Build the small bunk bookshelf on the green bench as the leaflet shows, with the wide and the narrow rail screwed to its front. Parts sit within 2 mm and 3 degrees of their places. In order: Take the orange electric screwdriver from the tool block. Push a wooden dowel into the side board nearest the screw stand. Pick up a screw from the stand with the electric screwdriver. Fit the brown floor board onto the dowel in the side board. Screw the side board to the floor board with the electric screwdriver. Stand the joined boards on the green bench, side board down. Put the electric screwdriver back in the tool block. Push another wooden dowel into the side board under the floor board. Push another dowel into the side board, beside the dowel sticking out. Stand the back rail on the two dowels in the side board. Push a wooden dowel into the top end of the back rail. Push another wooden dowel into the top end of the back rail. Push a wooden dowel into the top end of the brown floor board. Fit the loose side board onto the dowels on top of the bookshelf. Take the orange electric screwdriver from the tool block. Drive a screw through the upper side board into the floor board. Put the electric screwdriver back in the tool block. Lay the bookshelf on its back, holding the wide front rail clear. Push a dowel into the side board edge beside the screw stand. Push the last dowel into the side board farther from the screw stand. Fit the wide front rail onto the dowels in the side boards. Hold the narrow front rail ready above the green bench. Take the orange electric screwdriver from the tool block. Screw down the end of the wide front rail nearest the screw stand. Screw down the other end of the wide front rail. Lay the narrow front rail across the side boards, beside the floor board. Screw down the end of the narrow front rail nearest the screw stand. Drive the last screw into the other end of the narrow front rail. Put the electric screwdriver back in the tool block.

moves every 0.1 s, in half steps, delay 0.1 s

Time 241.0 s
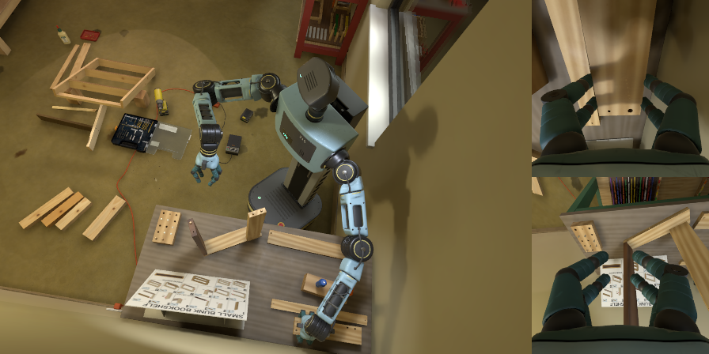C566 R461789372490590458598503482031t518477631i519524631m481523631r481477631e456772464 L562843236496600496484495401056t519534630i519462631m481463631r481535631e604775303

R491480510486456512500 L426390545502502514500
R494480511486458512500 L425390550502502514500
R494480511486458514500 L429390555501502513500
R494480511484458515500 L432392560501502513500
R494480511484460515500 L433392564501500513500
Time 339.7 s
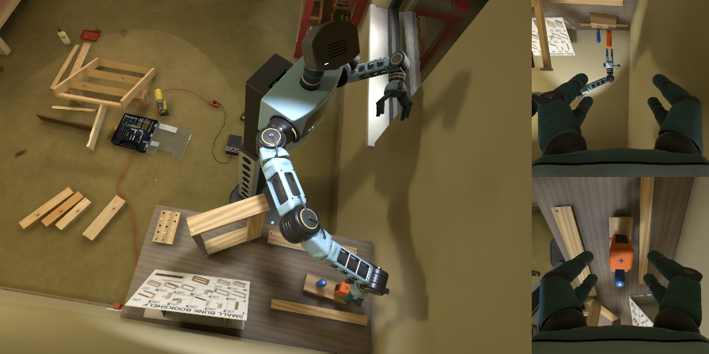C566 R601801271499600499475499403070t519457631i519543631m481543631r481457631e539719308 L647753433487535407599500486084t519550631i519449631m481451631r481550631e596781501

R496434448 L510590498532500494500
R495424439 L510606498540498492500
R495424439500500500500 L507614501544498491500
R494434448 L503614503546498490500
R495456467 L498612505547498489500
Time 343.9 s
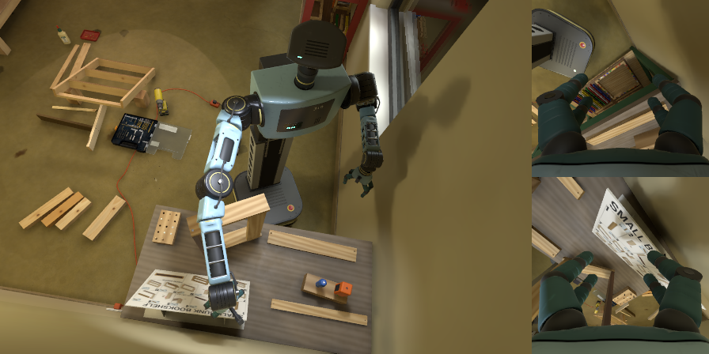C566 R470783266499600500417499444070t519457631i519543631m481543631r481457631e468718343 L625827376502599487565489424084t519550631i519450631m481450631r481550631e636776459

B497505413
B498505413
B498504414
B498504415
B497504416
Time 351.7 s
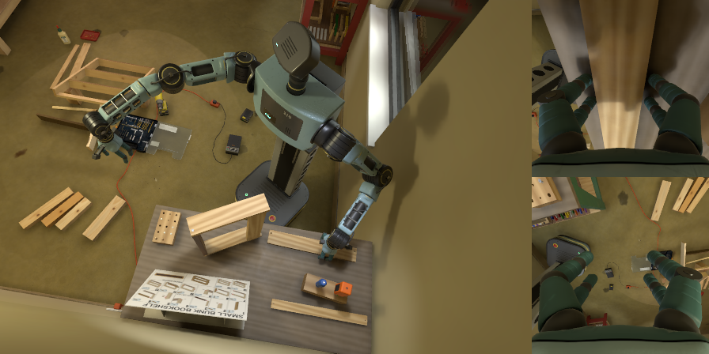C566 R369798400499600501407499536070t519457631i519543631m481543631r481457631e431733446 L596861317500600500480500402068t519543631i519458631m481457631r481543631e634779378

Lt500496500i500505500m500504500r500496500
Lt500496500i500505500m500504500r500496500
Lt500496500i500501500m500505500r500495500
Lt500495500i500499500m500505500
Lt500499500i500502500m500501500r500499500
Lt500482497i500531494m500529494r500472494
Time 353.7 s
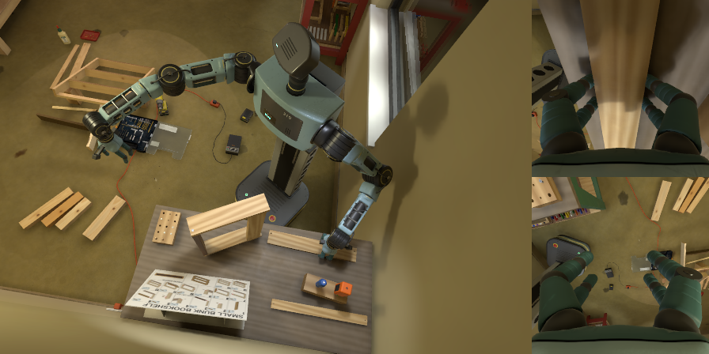C566 R369798400499600501407499536070t519457631i519543631m481543631r481457631e430737447 L596861317500600500480500402056t519535630i519463631m481463631r481536631e634780379

hold
hold
Re503512497
hold
hold
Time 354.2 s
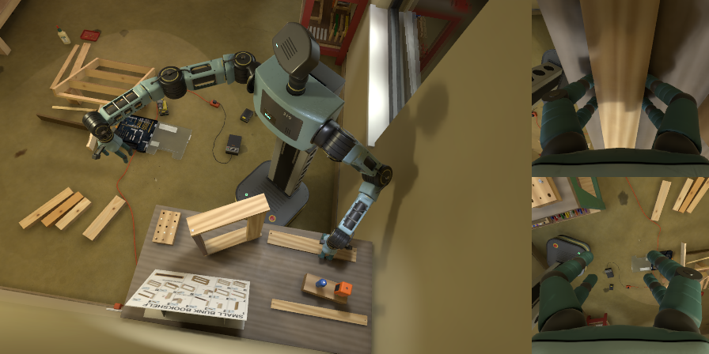C566 R369798400499600501407499536070t519457631i519543631m481543631r481457631e430740447 L596861317500600500480500402056t519535630i519463631m481463631r481536631e634780378

hold
hold
R518500497495508498500t500494500i500505500m500506500r500494500 L502474504
R537502489490518496500t500492500i500508500m500508500r500492500 L502450504
R557506486482528492500 L501430502e516484507
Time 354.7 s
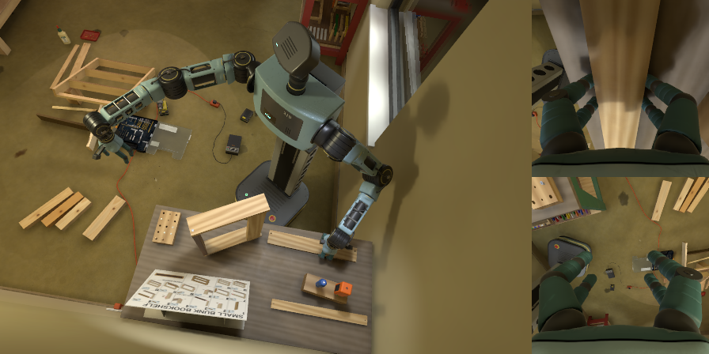C566 R372798399500600499408500539079t519452631i519547631m481547631r481453631e429741451 L596858317500600500480500402056t519535630i519463631m481463631r481536631e635778379

R569506483478534489500 L501430502
R575508483477538486500 L501448502
R578506479476540484500 L501472502
R579508477477540481500
R579508477477538481500e501510556
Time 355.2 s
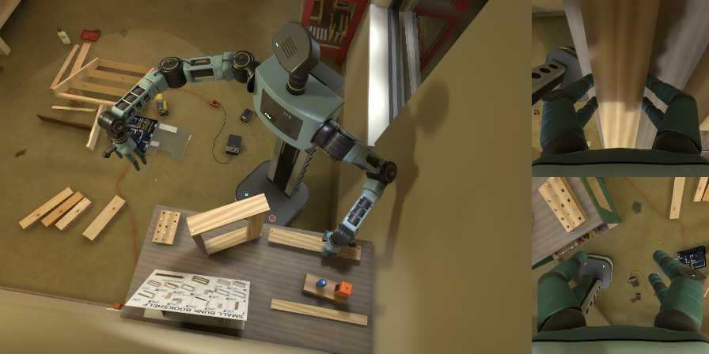C566 R387800394506598482423516562085t519449631i519551631m481551631r481450631e428746467 L596849317501600500480500402056t519535630i519463631m481463631r481536631e637776380

R579510477478538479500
R580510478478538479500
R580510478479538476500
R577508477479538476500
R577510477481536473500
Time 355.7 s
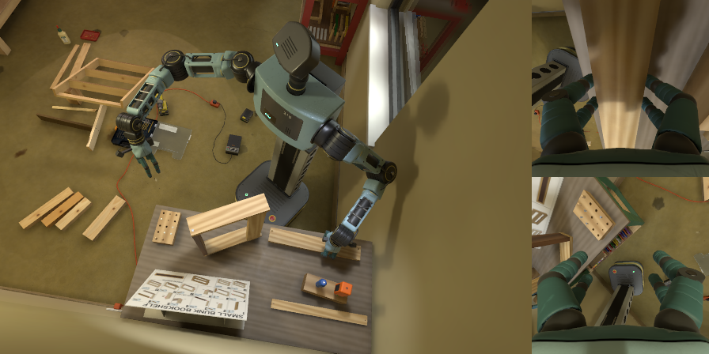C566 R403802388512593465446536576086t519449631i519551631m481551631r481450631e429748477 L596849317501600500480500402056t519535630i519463631m481463631r481536631e637776380

R576510475481536473500
R577510477482534471500
R577508477482534471500
R577508477482534471500
R577508477483532468500
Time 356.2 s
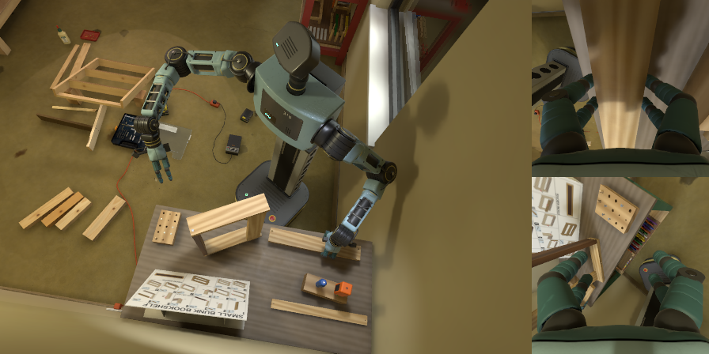C566 R420804382519584448477555580086t519449631i519551631m481551631r481450631e431750484 L596849317501600500480500402056t519535630i519463631m481463631r481536631e637776380

R577510477483532468500
R577510477484530466500
R577510477484528466500
R577510477486528465500
R577510477486526465500
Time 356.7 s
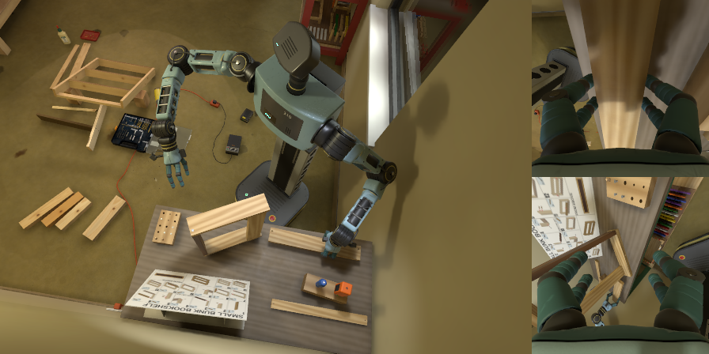C566 R436806376524571434510566575086t519449631i519551631m481551631r481450631e432753487 L596849317501600500480500402056t519535630i519463631m481463631r481536631e637776380

R577510477485526463500
R577510477486524460500e504516498
R577510477486524460500
R577508477486522460500
R579510477486522460500
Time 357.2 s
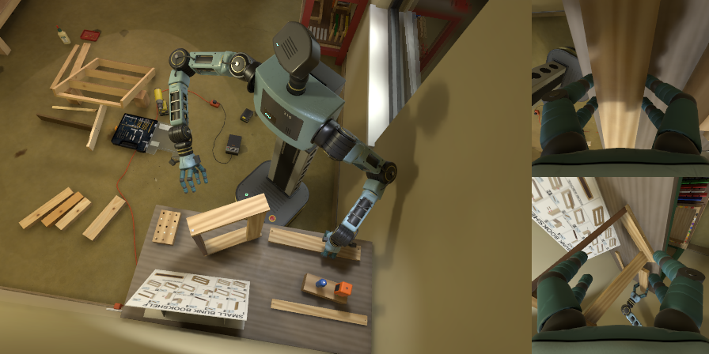C566 R453808370529556422542565563086t519449631i519551631m481551631r481450631e433757487 L596849317501600500480500402056t519535630i519463631m481463631r481536631e637776380

R579510477488520460500
R577510477487518458500 Lt500456481m500562458
R576508475489516457500
R577510477489516457500
R577510477489516457500
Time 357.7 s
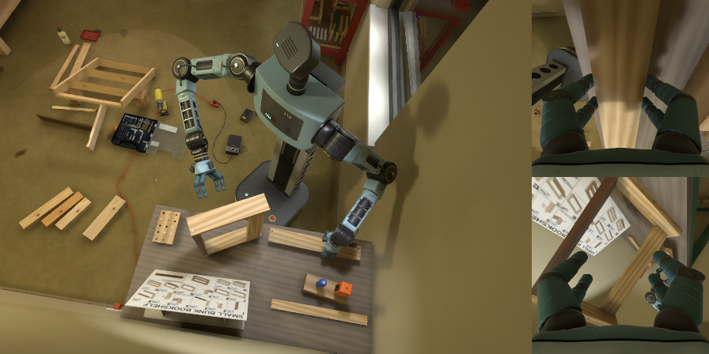C566 R471810363533538413571551549086t519449631i519551631m481551631r481450631e436766483 L596849317501600500480500402056t519535630i519463631m481463631r481536631e637776380

R577510477488514455500
R577510477488512455500
R576510475488510455500
R576510475490510454500
R576510475490508454500
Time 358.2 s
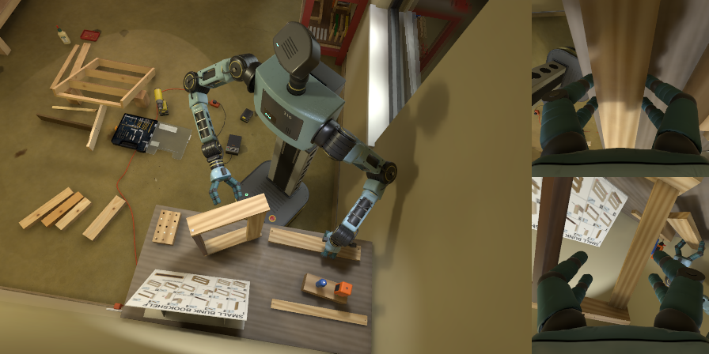C566 R486812358535521408587530540086t519449631i519551631m481551631r481450631e447782480 L596849317501600500480500402056t519535630i519463631m481463631r481536631e637776380

R577510477490506454500
R575510478491504456500e518524449
R566510482491502461500e517520452
R556508484493502466500e518518458
R536504492495500478500e512512471
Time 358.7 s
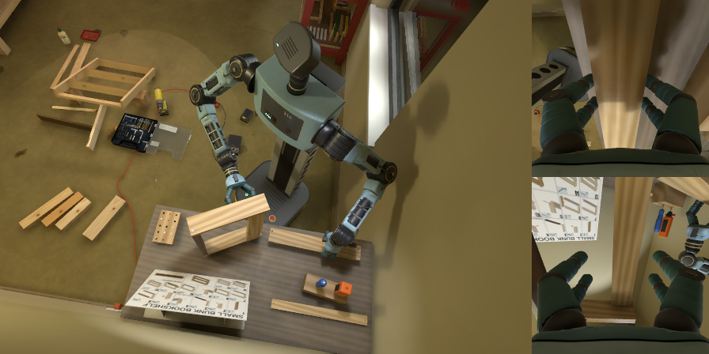C566 R502813352535502406594502535086t519449631i519551631m481551631r481450631e451788470 L596849317501600500480500402056t519535630i519463631m481463631r481536631e637776380

Re506506487
hold
hold
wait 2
R501498502
R502498499
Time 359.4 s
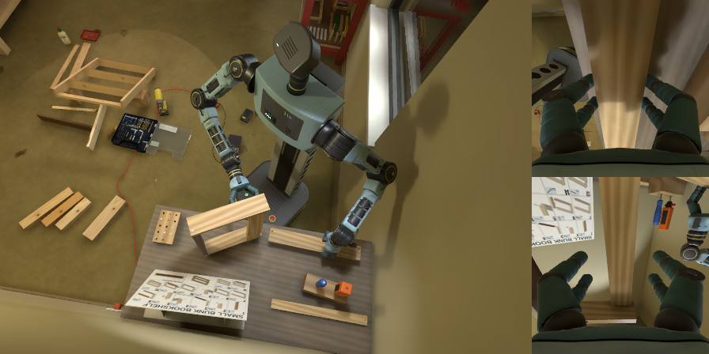C566 R503814352535501407593500535086t519449631i519551631m481551631r481450631e452789469 L596849317501600500480500402056t519535630i519463631m481463631r481536631e637776380

R509498479
R517498456498502501500
R526498436
R529498428
R526498436
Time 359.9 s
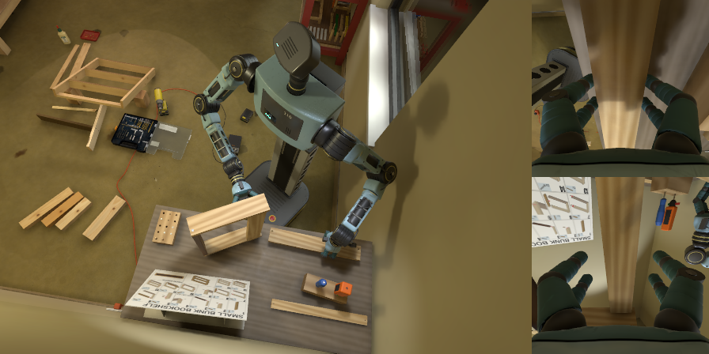C566 R507813342535500406594500535086t519449631i519551631m481551631r481450631e457792460 L596849317501600500480500402056t519535630i519463631m481463631r481536631e637776380

R520496449
R517498461
R512498467
R509500479
hold
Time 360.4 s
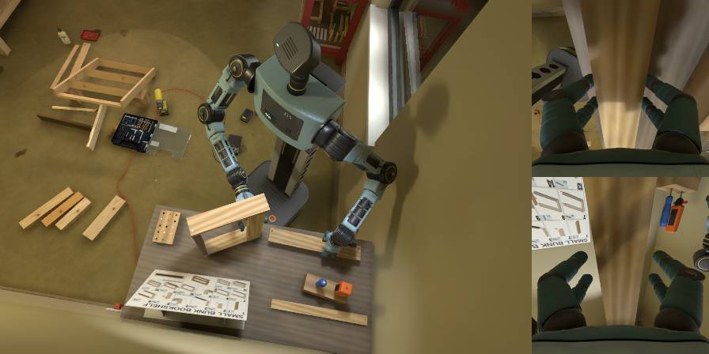C566 R511813332535500406594500535086t519449631i519551631m481551631r481450631e461793451 L596849317501600500480500402056t519535630i519463631m481463631r481536631e637776380

R502498499
hold
hold
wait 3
R497500503
hold
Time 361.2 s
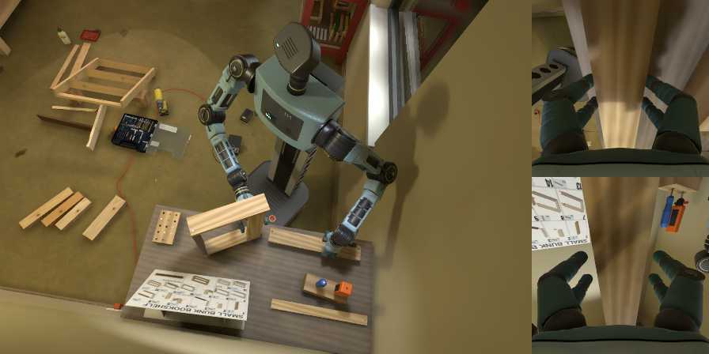C566 R511813332535500406594500535086t519449631i519551631m481551631r481450631e461793451 L596849317501600500480500402056t519535630i519463631m481463631r481536631e637776380

hold
R500498504
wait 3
Rt500506500i500495500m500495500r500505500
hold
Rt500506500m500495500r500505500
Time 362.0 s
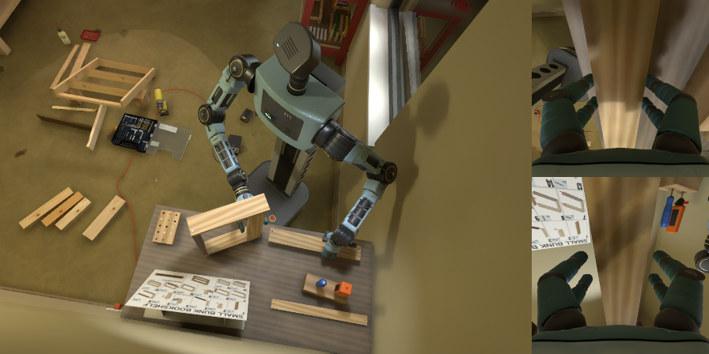C566 R511813332535500406594500535081t519452631i519549631m481549631r481451631e461793451 L596849317501600500480500402056t519535630i519463631m481463631r481536631e637776380

Rt500506500i500495500m500495500r500505500
Rt500506500i500495500m500495500r500505500
Rt500506500i500495500m500495500r500505500
Rt500505500i500495500m500495500r500505500
Rt500505500i500495500m500495500r500505500
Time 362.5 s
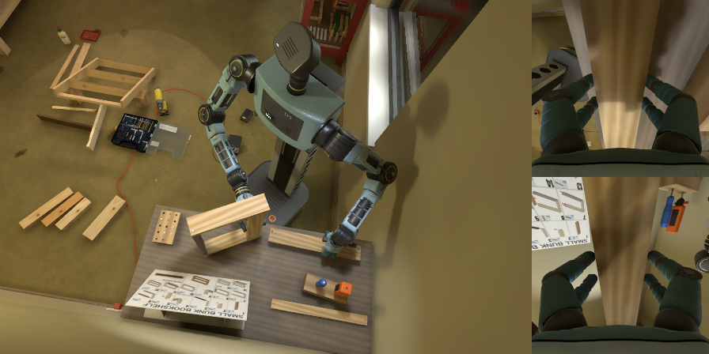C566 R511813332535500406594500535065t519461631i519542631m481542631r481458631e461793451 L596849317501600500480500402056t519535630i519463631m481463631r481536631e637776380

Rt500501500i500495500m500495500r500505500
Ri500501500m500501500r500505500
Ri500501500m500501500r500501500
Rt500519497i500472495m500472495r500527495
Rt500536489i500447479m500447479r500550479
Rt500546478i500435459m500435459r500562459
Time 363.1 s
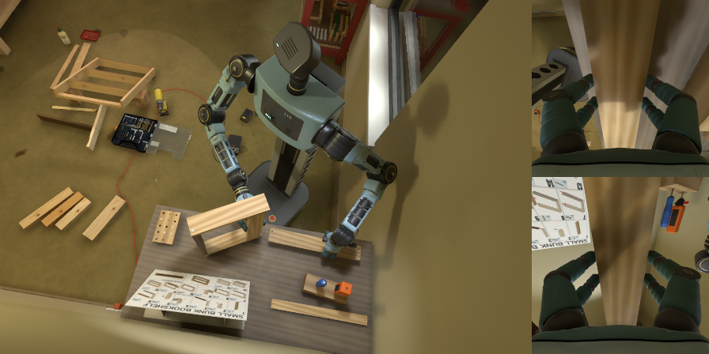C566 R511813332535500406594500535058t519465631i519539631m481539631r481464631e461793451 L596849317501600500480500402056t519535630i519463631m481463631r481536631e637776380

hold
hold
R502470504 L492496529t500456482i500562457
R503436503 L483496559
R502394506e605558557 L468494591
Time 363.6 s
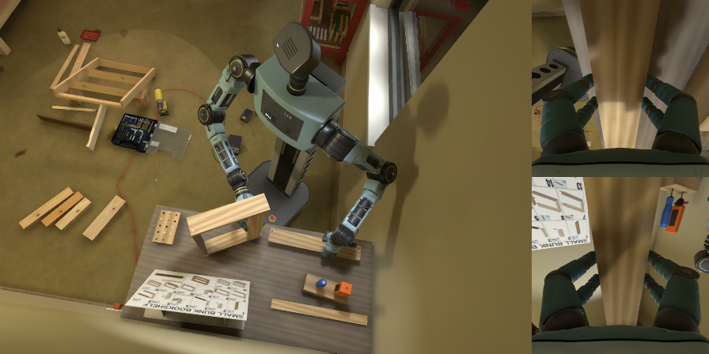C566 R511810331535501406594499535056t520467630i519539631m481538631r481465631e463795453 L595849321501600500480500402056t519535630i519463631m481463631r481536631e638776382

R489382515500500504500e630558555 L456492604
R456408535511500517500 L447492599
R429452553522502523500 L447494582
R417494562531500528500t499542481 L462496550
R420520563532500532500 L480498525503500501500
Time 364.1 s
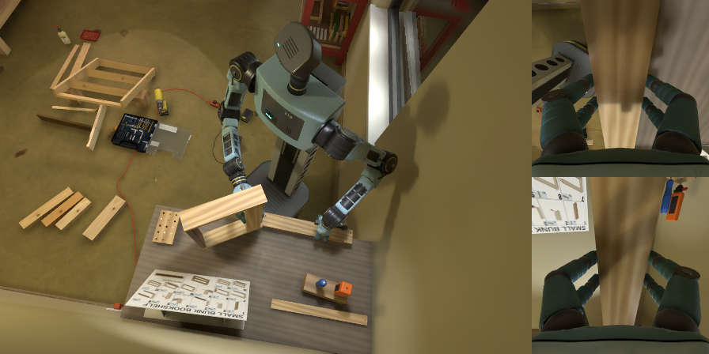C566 R505795337536512408593502537056t520467630i519539631m481537631r481465631e480803465 L587848338501600499480499402056t519535630i519463631m481463631r481536631e638775391

R435530563533498534500 L493498509
R448532562533496534500
R458530562535494533500
R464530560535494533500
R469530558536494535500
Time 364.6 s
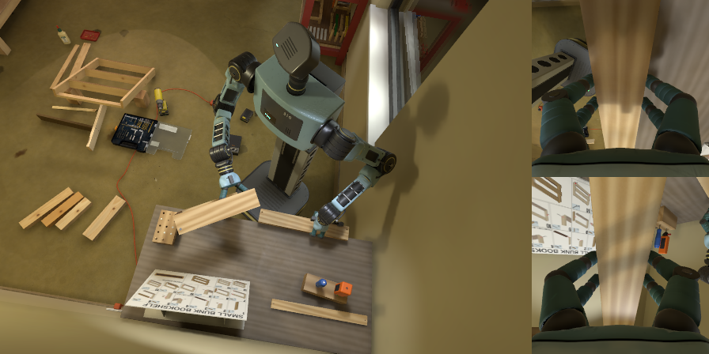C566 R492803351534544417591509541056t519467630i519539631m481537631r481465631e472800471 L585848340500600500480501402056t519535630i519463631m481463631r481536631e638775392

R475528555535494533500
R481524549532494530500
R486518540526494526500
R493510526516496519500
hold
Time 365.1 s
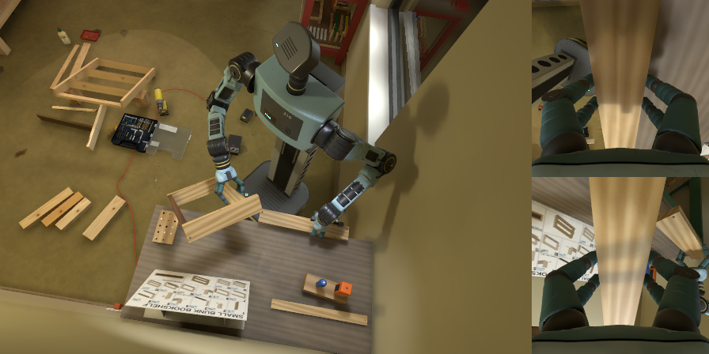C566 R487810361527568432587513548056t519467630i519539631m481537631r481465631e466798470 L585848340501600501480501402056t519535630i519463631m481463631r481536631e638775392

R499496507
hold
hold
hold
hold
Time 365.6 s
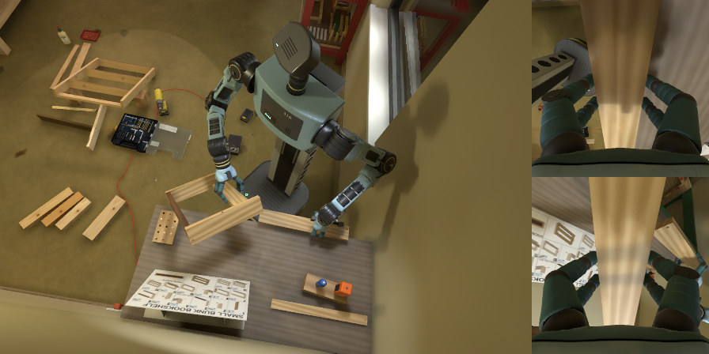C566 R487810362527571434586513549056t519467630i519539631m481537631r481465631e466798470 L585848340500600501480501402056t519535630i519463631m481463631r481536631e638775392

L500498504e497504508
L500498506
hold
hold
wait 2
B500499503
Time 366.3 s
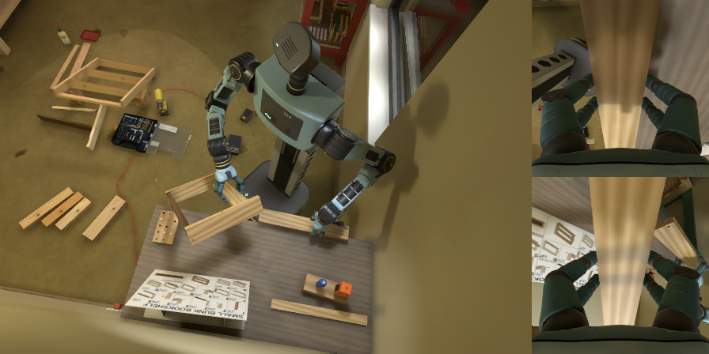C566 R487810362527571434586513549056t519467630i519539631m481537631r481465631e466797470 L585848340500600501480501402056t519535630i519463631m481463631r481536631e638776393

B502498512
B504496526
B506494539
B507492551
B508491561
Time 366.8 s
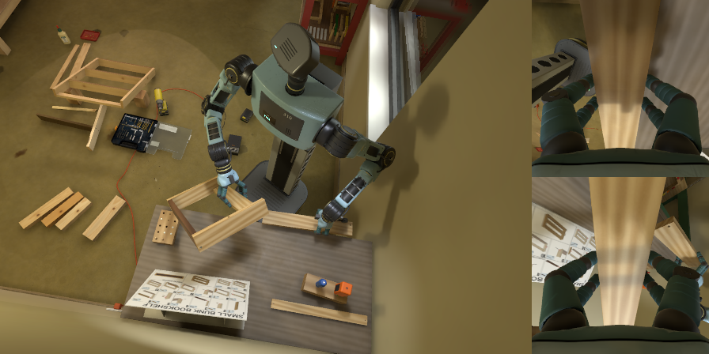C566 R492811355534571438580513558056t519467630i519539631m481537631r481465631e460797461 L592848344500600501491501400056t519535630i519463631m481463631r481536631e639776402

B510490568
B511489573
B511488576
B511488576
B511489573
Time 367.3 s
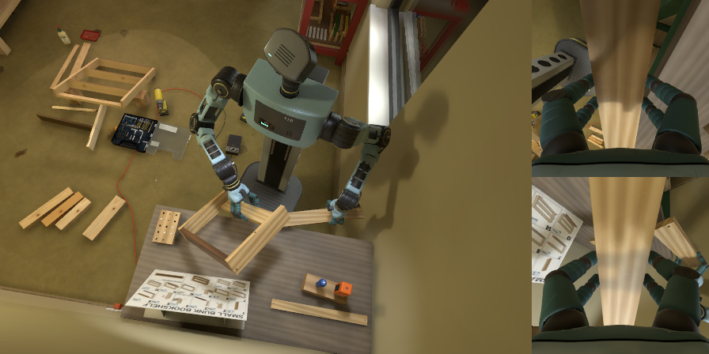C566 R509811342549570449562513578056t519467630i519539631m481537631r481465631e449797435 L608848358500600501518501402056t519535630i519463631m481463631r481536631e637776426

B510490568
L501498502 B508491560
B507492550
B505494539
B503496526
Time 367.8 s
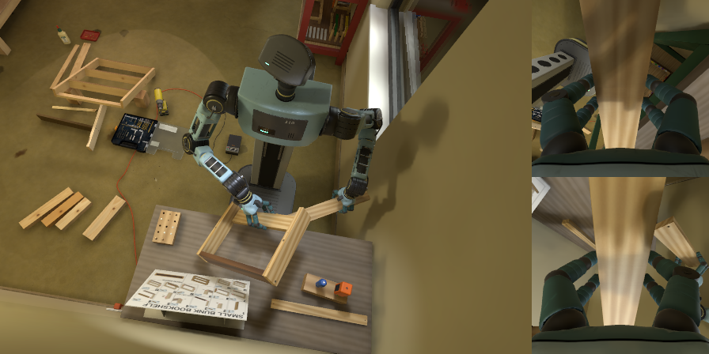C566 R524811335559571461543513589056t519467630i519539631m481537631r481465631e446797414 L618848372500600501539501408056t519535630i519463631m481463631r481536631e632775445

B502498512
hold
hold
hold
hold
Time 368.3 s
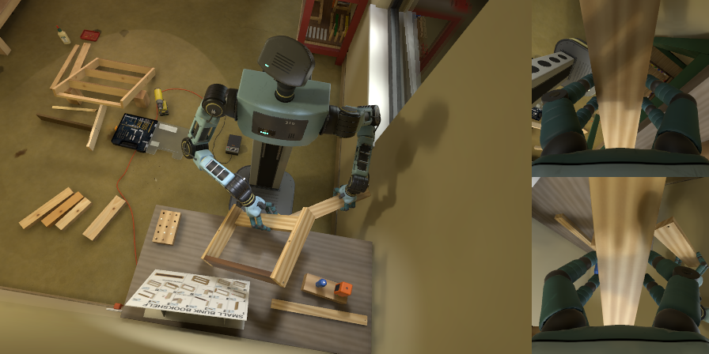C566 R525811335559571461542513590056t519467630i519539631m481537631r481465631e446797411 L618848373500600501540501408056t519535630i519463631m481463631r481536631e631776446

R480506510504498509500i501436459m501437459r501561458
R464524517508496519500 L499496503
R446544520511492532500
R436558524509490539500
R431564526512488545500
R429568527512488545500
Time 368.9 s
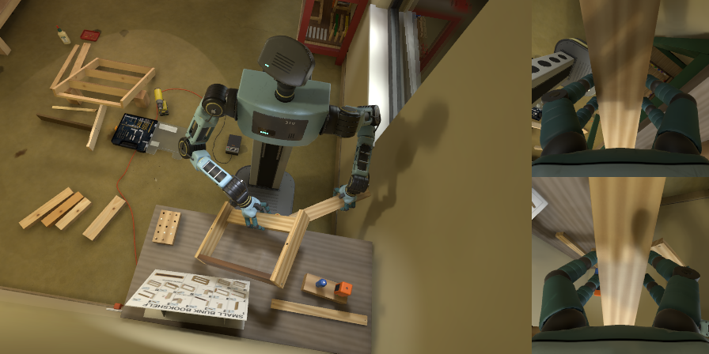C566 R516819338549583472536511593056t519467630i519539631m481538631r481465631e441795410 L618848373500600501540501408056t519535630i519463631m481463631r481536631e631776446

R429568527514488544500
R431568526514488544500i501436458m501437459r501560458
R430568524514486544500
R431570526515486543500
R433572525515486543500
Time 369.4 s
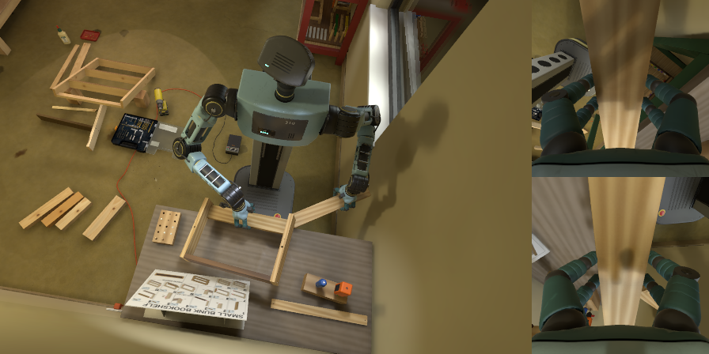C566 R501836344523597489524506597056t519467630i519539631m481538631r481465631e438792407 L618848373500600501540501408056t519535630i519463631m481463631r481536631e631776446

R434576524516488539500
R451578518510490530500
R470574512503494518500
R488550507
R495522504493498505500
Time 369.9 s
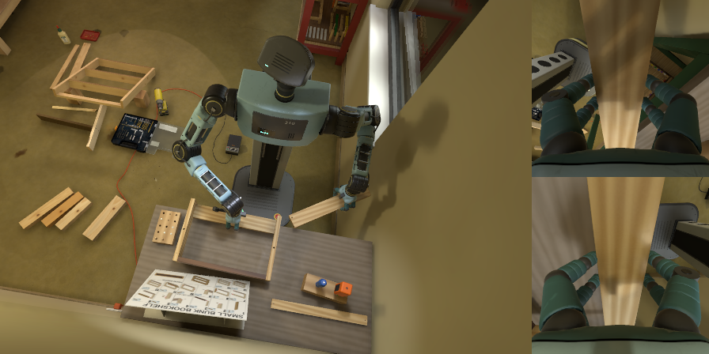C566 R490854348502600503515497599056t519466630i519539631m481538631r481465631e440792405 L618848373500600501540501408056t519535630i519463631m481463631r481536631e631776446

R499502503493500503500
hold
hold
hold
R499506498488498503500
